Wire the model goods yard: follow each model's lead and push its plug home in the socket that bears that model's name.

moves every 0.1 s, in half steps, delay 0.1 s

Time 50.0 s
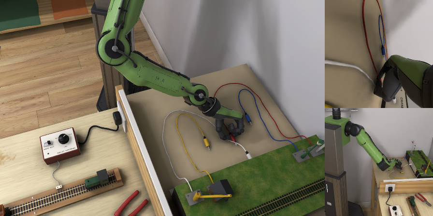C557 R574709362530568433592498539002t517534606i518557608m507543566r490541559e474642394

R500476504500498502500t501509496i502491495m500500497
R496456498500496506500t501508496m500501498r500501498
R489442485499496510500t501505498i501494497m500501498
R483448461499498514500r499501499
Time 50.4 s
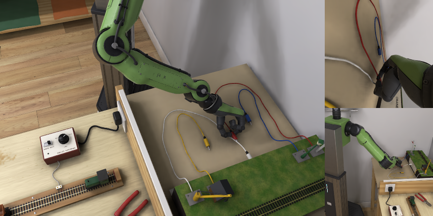C557 R573701361528569434591502541002t517534607i519557608m507544563r490542557e474631386

R477464438499502514500m500501500
R480486425499502510500
R484502427500500502500
R489510441500500494500
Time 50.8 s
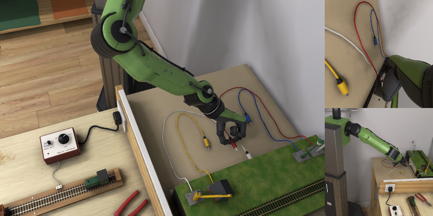C557 R569697348524571434591507540002t517533607i519557609m507545563r489543556e478616379

R497514458497500490500
R502512478497500492500
hold
hold
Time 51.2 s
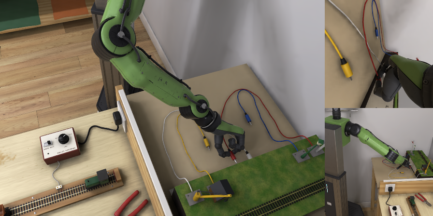C557 R569699342527569433591504540002t517533607i519557609m507545563r489543556e478622381

hold
hold
R501498494498502498500
R503496488496504498500
R505496486496502496500
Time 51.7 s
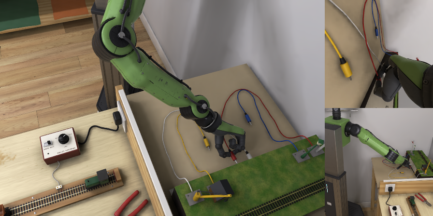C557 R569699341527568432592503540002t517533607i519557609m507545563r489543556e478622381

R505498488500500494500
R503500488501500494500
R503500490501500494500
R503500494502500496500
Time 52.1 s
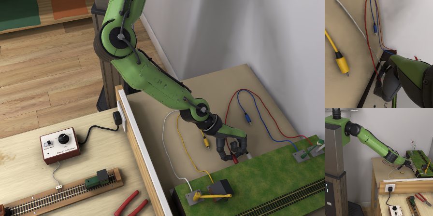C557 R570699338529567432592500539002t518533607i519557608m507545563r489543556e478625382

hold
Rt500507497i500493497
Rt500508496i501492496
Rt500511495i501490494
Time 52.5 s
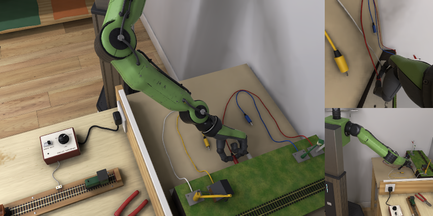C557 R570699338530567432592499539002t518533607i518557608m507545563r489543556e478625382

R500498496t501517491i503484490m500499501r500500501
R500498494t502523486i505479485
Rm499500500r501500500
R501500492500500498500t502523485m500501499
